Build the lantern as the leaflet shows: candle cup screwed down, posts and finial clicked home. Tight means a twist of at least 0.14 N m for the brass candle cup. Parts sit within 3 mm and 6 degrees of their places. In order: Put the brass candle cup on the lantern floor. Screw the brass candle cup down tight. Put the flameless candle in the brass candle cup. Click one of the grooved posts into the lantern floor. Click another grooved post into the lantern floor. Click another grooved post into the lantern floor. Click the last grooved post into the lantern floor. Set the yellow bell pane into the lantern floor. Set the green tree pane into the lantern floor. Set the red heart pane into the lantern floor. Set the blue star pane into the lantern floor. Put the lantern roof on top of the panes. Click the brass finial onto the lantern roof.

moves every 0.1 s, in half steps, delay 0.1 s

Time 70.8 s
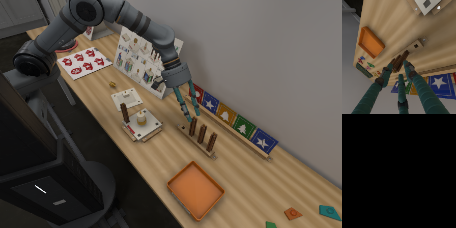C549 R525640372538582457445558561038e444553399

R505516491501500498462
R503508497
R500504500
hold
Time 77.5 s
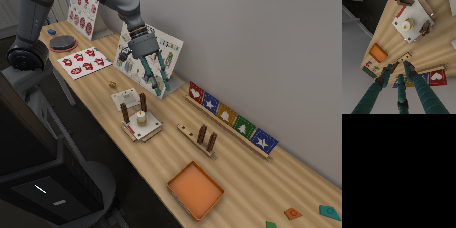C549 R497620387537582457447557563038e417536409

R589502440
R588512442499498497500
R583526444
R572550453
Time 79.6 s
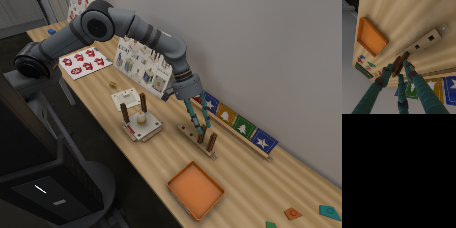C549 R534644361538582457446558561038e452561392

hold
hold
R500500500
hold
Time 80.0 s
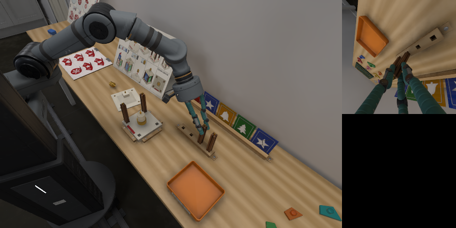C549 R535645361538581456446558561023e452562392

hold
hold
hold
R487476502
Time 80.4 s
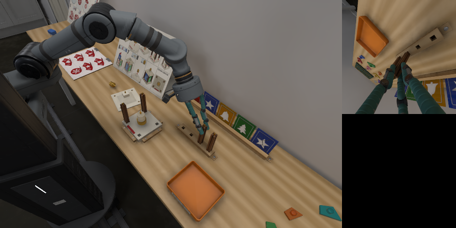C549 R535645361538581456446558561021e452562392

R471456505
R439464506
R416482511
R405492511
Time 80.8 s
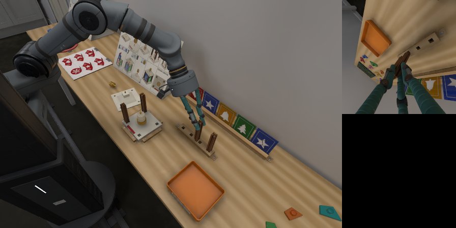C549 R528638361539581457446558561021e446554394

R402494513499504502500
R403494511501504503500
R405494511
R403494511
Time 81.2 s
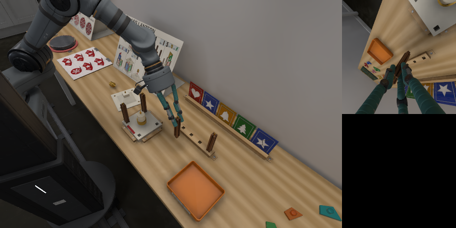C549 R507637364539581457447558561021e429544398

R402494513499502502500
R404494513499504502500
R405496511
R412500509
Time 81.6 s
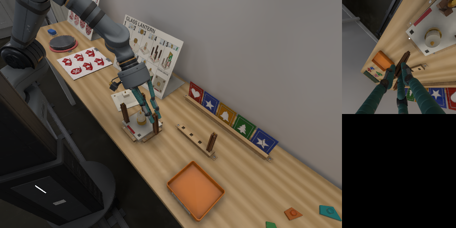C549 R486635366539581457447558562021e412537401

R425506508499502502500
R456512506
R487514502
R500512500
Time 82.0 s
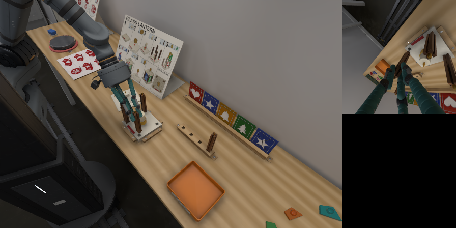C549 R470636368539581456448558562021e401534403

R502508501
hold
R500502500
hold
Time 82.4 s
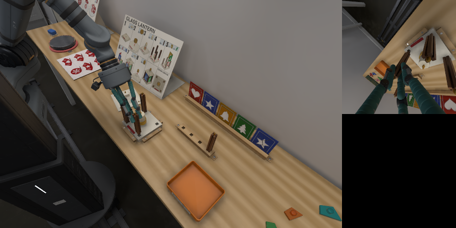C549 R470638368538581456448558562021e402535403

hold
hold
R498504499
R498512499500498500500
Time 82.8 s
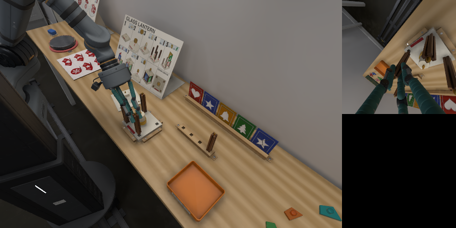C549 R470638368538581456448558562021e402536403

R501516498e511506500
R500516500e510506501
R500516500e508508501
R499518502
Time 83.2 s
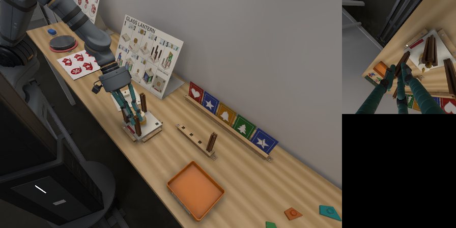C549 R470642368538581456447558562021e403537403

R498518499
R498518499
R498518499
hold
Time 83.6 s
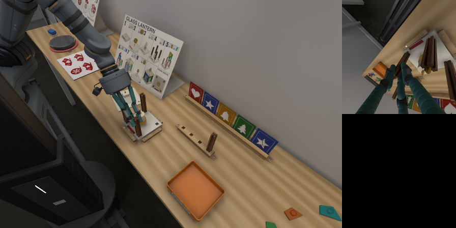C549 R470644368540581456448559561021e404539403

hold
R497508501
R497500501
R497498501
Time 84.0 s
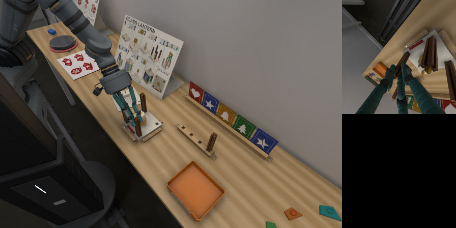C549 R470644368539581456448559561021e404539403

hold
hold
R497500501499500502510
hold
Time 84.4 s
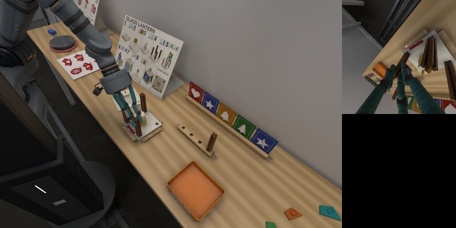C549 R470644368539581456447559561021e404539403

hold
hold
hold
hold
hold
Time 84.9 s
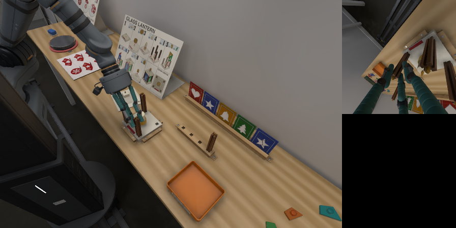C549 R470644368538581456447558561031e405539403

hold
R494466506
R493434513501500498507
R516428510
R546438497
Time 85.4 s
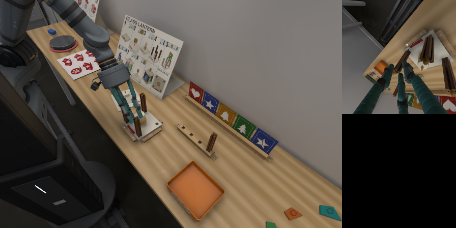C549 R469636369539581456447559561033e400534404

R575460486
R591480481
R596492481
R596496479500498500500
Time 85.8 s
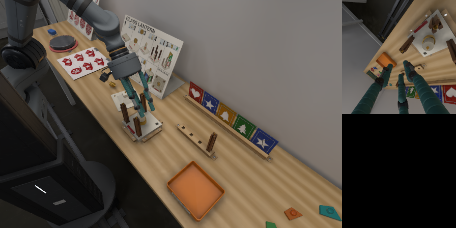C549 R483627367538581456447558562038e408533402

R596498479
R598500479
R596500479
R596500479
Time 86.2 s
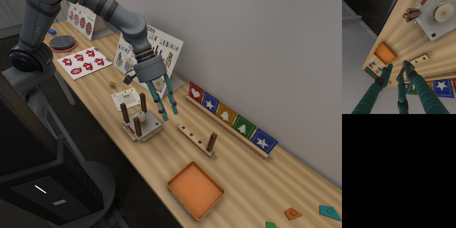C549 R504627363537582456446557562038e425539397

R596502479
R596510479
R591526481
R580540483499496497500
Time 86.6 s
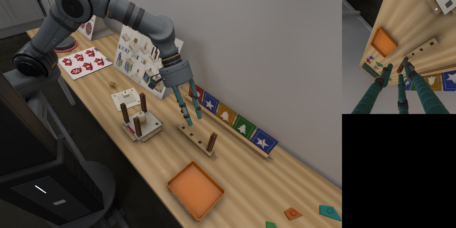C549 R525628359537582456446557562038e442549392

R555534489
R527520495
R511508500
R504504499
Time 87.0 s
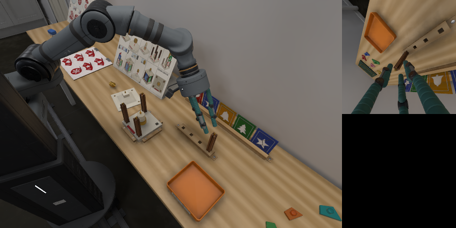C549 R538635356537582456445558561038e453559388

R503502499501500498500
hold
hold
R500500500
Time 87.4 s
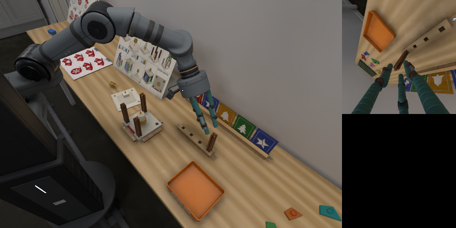C549 R538635356538581456446558561038e453560388

R503504499
R511514493
R520524486
R521534482
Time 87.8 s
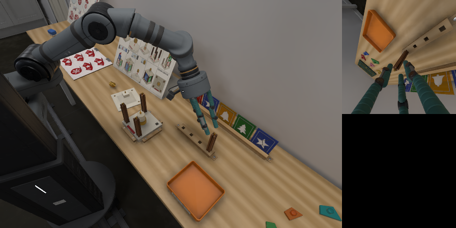C549 R539636356538581456446558561038e454561388

R516538484
R510528489
R506516494501498498462
R504508495
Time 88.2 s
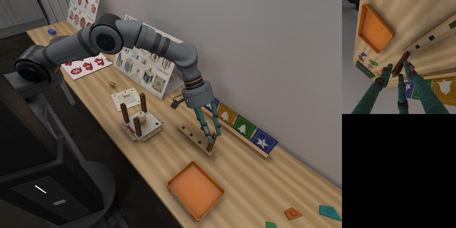C549 R543643352538581456446558561038e458567385

hold
R500502500
hold
hold
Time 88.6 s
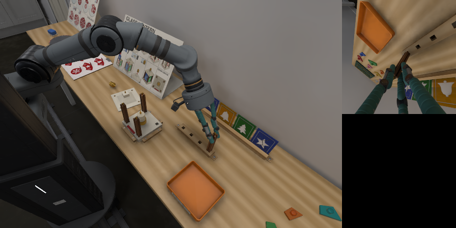C549 R543645351539581457446558561022e458567385

hold
R492478506
R478456514
R449462531
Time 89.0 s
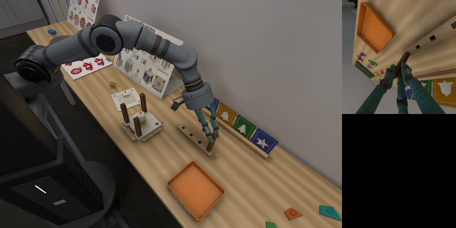C549 R543643352539581457446558561021e457566385

R426482542
R420492548499502502500
R418492548499504502500
R418494548
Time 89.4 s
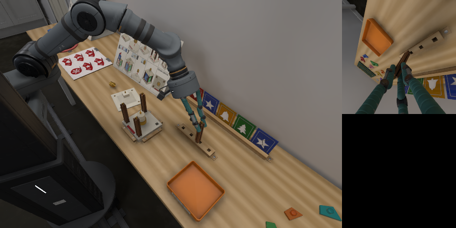C549 R529637360540581457446559561021e445554393

R418494548
R418494548499502502500
R418494546
R418494548500504500500
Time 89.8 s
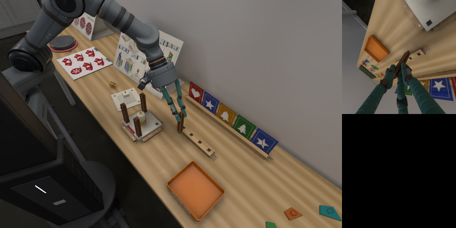C549 R511636371540581457447559561021e431546401

R420494548
R425498544
R437506535
R463512521
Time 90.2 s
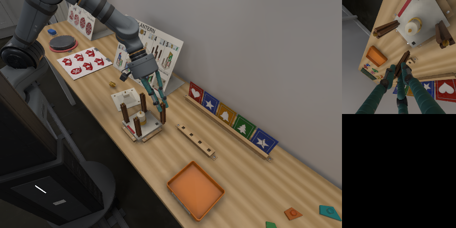C549 R493635381540581457448559562021e416541408

R487514506
R500512500
R503508499
R500502500
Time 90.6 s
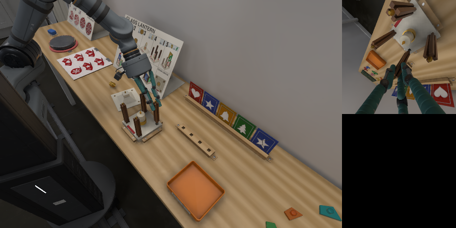C549 R488638383539581456448559562021e414541410

hold
R500500500
hold
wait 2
R499506502
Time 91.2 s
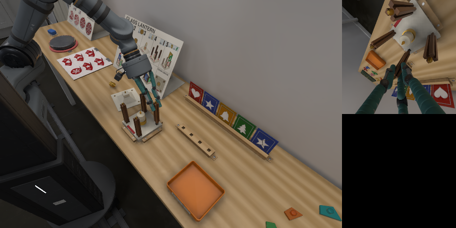C549 R488638383539581457448559562021e414541410

R499512504
R499514502
R499516502
R500518500
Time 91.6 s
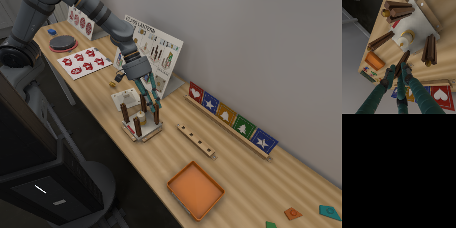C549 R488641384539581456448559562021e415542411

R500518500
R498520499
R498518499
R497518501
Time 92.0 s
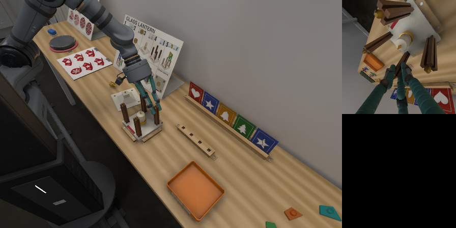C549 R488643384540580456449559562021e416544411

R500518500501502504500
hold
hold
R497506501
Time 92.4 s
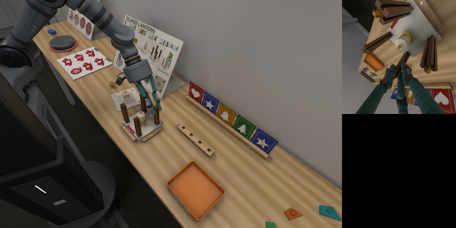C549 R488644384540580455449560562021e416545411

R497500501
R496498501
hold
hold
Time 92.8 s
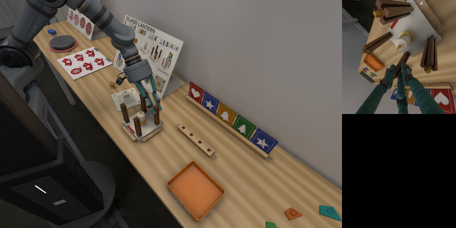C549 R488644384539581456448559562021e416545411

R497500501502500501510
hold
hold
R497500501499500502500
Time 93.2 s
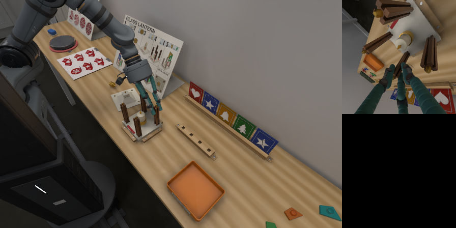C549 R488644384539581456448559562029e416545411

hold
hold
R501500498
hold
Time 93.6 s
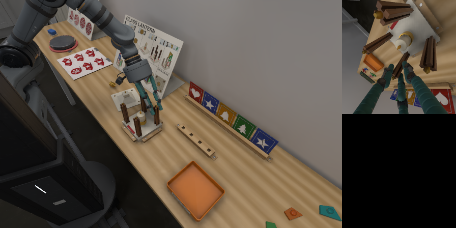C549 R488644384539581456448559562031e416545411

hold
R494474506
R489446513
R489434513
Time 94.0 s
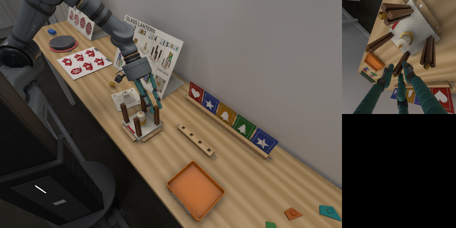C549 R487640385539581456448559562031e415543411

R492432510
R496428505
R499430502
R500456500
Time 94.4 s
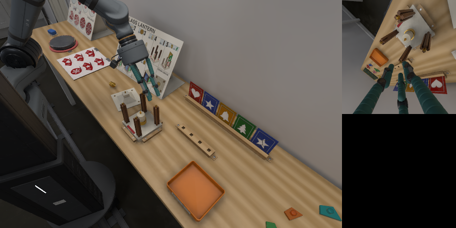C549 R485624387539581456448559562031e407535411

hold
hold
hold
hold
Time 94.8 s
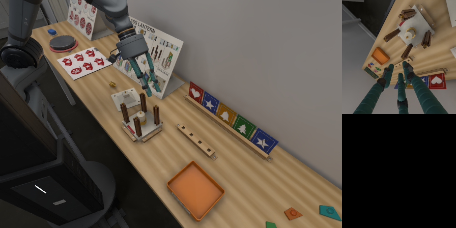C549 R485621387539581456448558562031e406534410

B497499498
R500500500 B491497494
B484494490
B477491486
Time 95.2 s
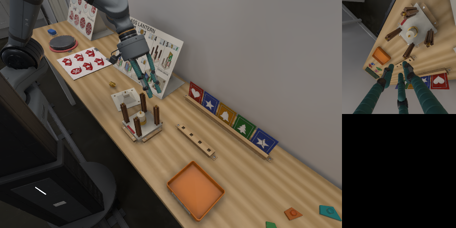C549 R487620384538581455449559563031e407534409

B471489482
B466486478
B461483475
B456480472
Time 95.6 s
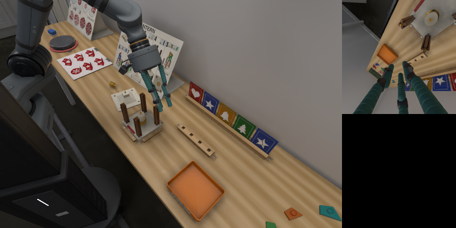C549 R499620365535581453453559566031e419534397

B452477469
B448475466
B446471464
B444467463
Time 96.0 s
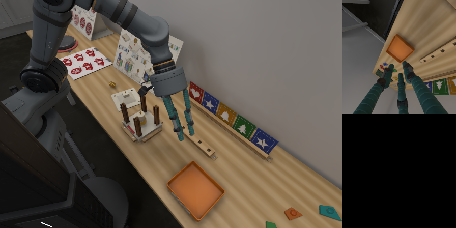C549 R516620334531581450459558570031e439534374

B442465461
R501500498 B442463460
B442460460
B443458460
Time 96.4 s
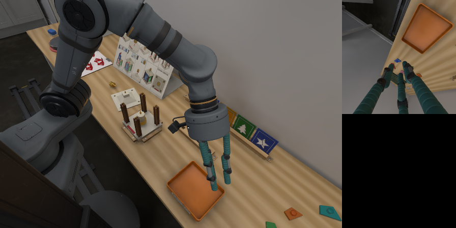C549 R537620296524581447468558575031e465534346

B445457460
B448456460
B451456462
B454457464
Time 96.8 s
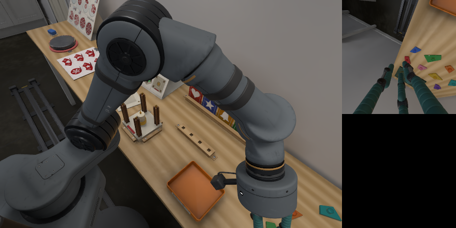C549 R556620257517581444477558578031e490534315

B459458466
B463460468
B466463470
B471466473
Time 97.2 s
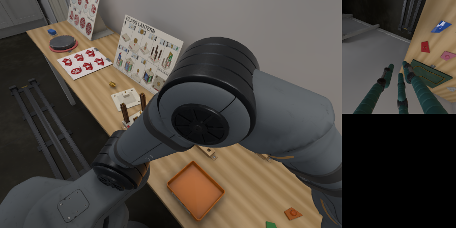C549 R571621225512581443485558580031e511534288

B476470477
B480474481
B485479485
B489485489
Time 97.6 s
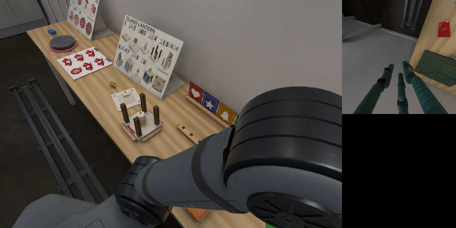C549 R579621205508581442491558581031e525534270

B493490493
B497495496
hold
hold
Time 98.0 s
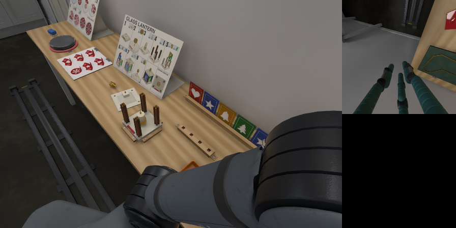C549 R581621199506581442493558581031e529534264

hold
hold
R500504542504486499500
R498506584509470499500
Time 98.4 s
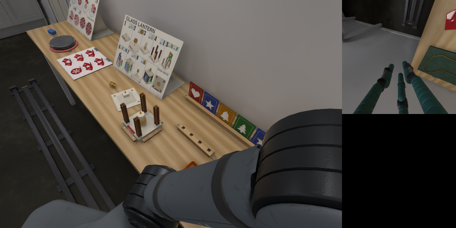C549 R581621200507581442491558581031e529534264

R494504602511464500500
R495506600511466500500
R498506597513466498500
R497506599513466498500
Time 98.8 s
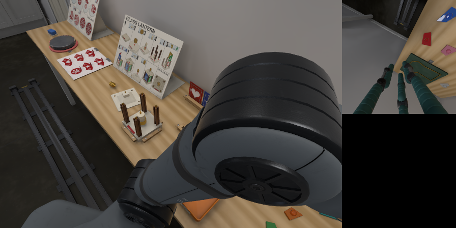C549 R580622222522585453470552580031e519529273

R497506601513466500500
R497508601513466500500
R498508597513464500500
R496508596513464500500
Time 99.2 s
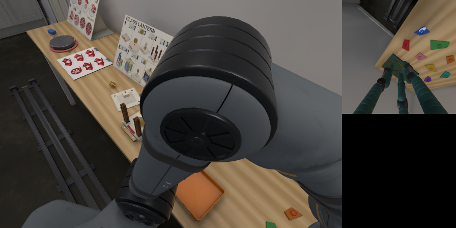C549 R579623244533589468450546574031e509526280

R496508596513466500500
R495506598513466500500
R497506601512464502500
R496508602511464506500
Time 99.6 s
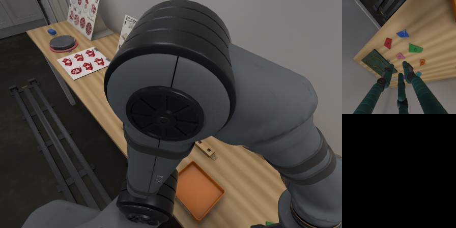C549 R578625265540590484432540561031e502524283

R494508602511466506500
R495506600513466507500
R495506600513464507500
R497506601511464506500
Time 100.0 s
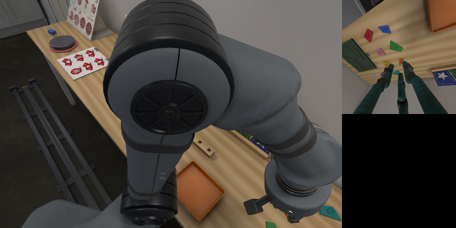C549 R576626288537593501417533544031e501524285

R495508600510464508500
R493508599510464508500
R495506600510464508500
R494506602509464510500
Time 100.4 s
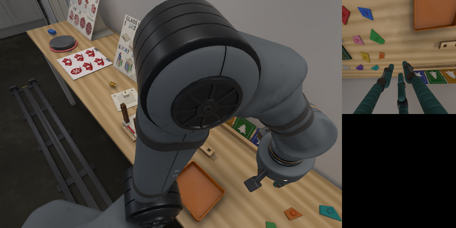C549 R575628309530594515406527521031e505525286

R492506601509464510500
R492506601509464512500
R493506599507466511500
R494506597505466510500
